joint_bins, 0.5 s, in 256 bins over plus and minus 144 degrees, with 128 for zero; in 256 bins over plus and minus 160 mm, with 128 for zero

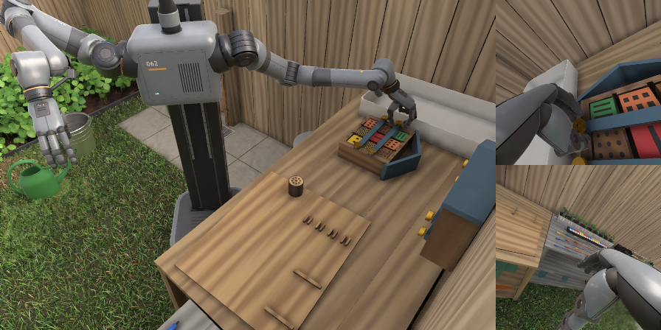R joints 51 126 -34 143 108 -46 28, 451 -261 354, 0 1 -100, 94 34 0, 96, tips 17 -13 122, 29 106 123, 6 107 125, -18 107 121. L joints -35 36 61 90 41 -65 14, 98 814 98, 1 -1 -100, -38 -93 1, 33, tips 17 -21 123, 26 -71 124, 6 -71 124, -13 -40 66. Torso joints 662. Base. Camera 1196 233 946, -73 -1 -68, 3 100 -5

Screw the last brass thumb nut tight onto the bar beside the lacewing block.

128 128 128 128 128 128 128 255 128 128 128 128 128 128 128 128 128 128 128 128 142 130 123 121 97 107 173 89 128 128 128 128 128 128 128 128 128 128 128 128 128 128 128 128
